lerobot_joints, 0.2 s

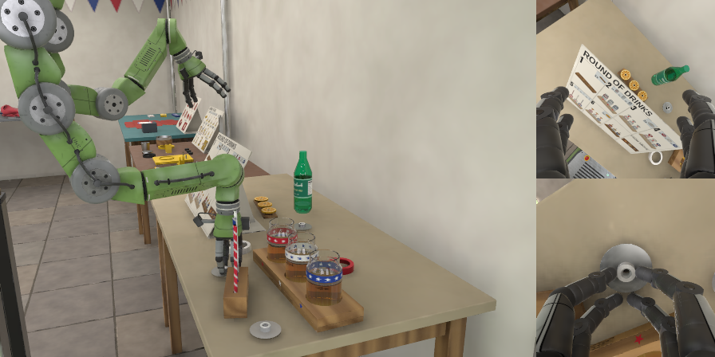R joints -8 7 7 78 144 112 86, 479 -139 21, 0 0 -100, 42 91 0, 20, tips 18 -17 147, 18 19 147, -18 9 147, -18 -11 147. L joints 24 -7 72 74 132 139 -120, 551 382 415, 51 13 -85, 63 -73 26, 126, tips 18 74 147, 18 -74 147, -18 -74 147, -18 74 147. Torso joints 834. Base. Camera 217 -1219 543, 31 92 -25, 94 -33 -1
{"right_j1.pos": -8.2, "right_j2.pos": 6.9, "right_j3.pos": 6.8, "right_j4.pos": 78.3, "right_j5.pos": 143.5, "right_j6.pos": 112.0, "right_j7.pos": 86.2, "right_grip.pos": 16, "right_thumb_x.pos": 18.2, "right_thumb_y.pos": -16.9, "right_thumb_z.pos": 146.7, "right_index_x.pos": 18.4, "right_index_y.pos": 18.8, "right_index_z.pos": 146.6, "right_middle_x.pos": -18.4, "right_middle_y.pos": 8.6, "right_middle_z.pos": 146.9, "right_ring_x.pos": -18.4, "right_ring_y.pos": -11.4, "right_ring_z.pos": 147.2, "left_j1.pos": 23.9, "left_j2.pos": -6.7, "left_j3.pos": 72.5, "left_j4.pos": 74.5, "left_j5.pos": 132.0, "left_j6.pos": 139.1, "left_j7.pos": -119.7, "left_grip.pos": 100, "left_thumb_x.pos": 18.4, "left_thumb_y.pos": 74.0, "left_thumb_z.pos": 146.6, "left_index_x.pos": 18.4, "left_index_y.pos": -74.0, "left_index_z.pos": 146.6, "left_middle_x.pos": -18.4, "left_middle_y.pos": -74.1, "left_middle_z.pos": 146.5, "left_ring_x.pos": -18.4, "left_ring_y.pos": 74.0, "left_ring_z.pos": 146.6, "t1.pos": 834.5, "forward.pos": 0.0, "left.pos": 0.0, "turn_left.pos": 0.0}

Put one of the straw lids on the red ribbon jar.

{"right_j1.pos": -8.3, "right_j2.pos": 6.9, "right_j3.pos": 6.7, "right_j4.pos": 78.3, "right_j5.pos": 143.6, "right_j6.pos": 111.8, "right_j7.pos": 86.3, "right_grip.pos": 16, "right_thumb_x.pos": 18.2, "right_thumb_y.pos": -17.1, "right_thumb_z.pos": 146.7, "right_index_x.pos": 18.4, "right_index_y.pos": 19.1, "right_index_z.pos": 146.6, "right_middle_x.pos": -18.4, "right_middle_y.pos": 4.0, "right_middle_z.pos": 146.9, "right_ring_x.pos": -18.4, "right_ring_y.pos": -5.4, "right_ring_z.pos": 147.1, "left_j1.pos": 23.9, "left_j2.pos": -6.6, "left_j3.pos": 72.5, "left_j4.pos": 74.4, "left_j5.pos": 132.0, "left_j6.pos": 139.1, "left_j7.pos": -119.7, "left_grip.pos": 100, "left_thumb_x.pos": 18.4, "left_thumb_y.pos": 74.0, "left_thumb_z.pos": 146.6, "left_index_x.pos": 18.4, "left_index_y.pos": -74.1, "left_index_z.pos": 146.5, "left_middle_x.pos": -18.4, "left_middle_y.pos": -74.1, "left_middle_z.pos": 146.5, "left_ring_x.pos": -18.4, "left_ring_y.pos": 74.1, "left_ring_z.pos": 146.5, "t1.pos": 834.4, "forward.pos": 0.2, "left.pos": 0.2, "turn_left.pos": 0.0}
